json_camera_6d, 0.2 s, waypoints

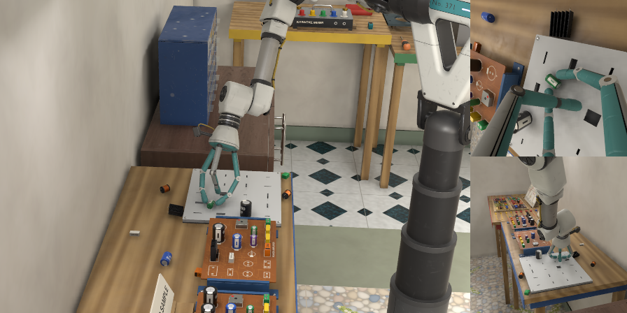R -65 116 1993, -22 96 -16, 26 21 94, 44, tips 0 46 164, 17 10 200, -17 10 199. Base. Camera 1033, 2 -89 -45
{"arm": {"position": [-0.065, 0.116, 1.993], "rotation": [-0.941, -0.170, 0.294, 0.256, 0.211, 0.943], "gripper": 0.044, "thumb": [0.000, 0.046, 0.164], "index": [0.017, 0.010, 0.200], "middle": [-0.017, 0.010, 0.199]}, "base": [0.000, 0.000, 0.000]}

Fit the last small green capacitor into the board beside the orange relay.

{"arm": {"position": [-0.065, 0.122, 1.996], "rotation": [-0.941, -0.171, 0.293, 0.256, 0.210, 0.944], "gripper": 0.044, "thumb": [0.000, 0.046, 0.164], "index": [0.017, 0.010, 0.200], "middle": [-0.017, 0.010, 0.199]}, "base": [0.000, 0.000, 0.000]}
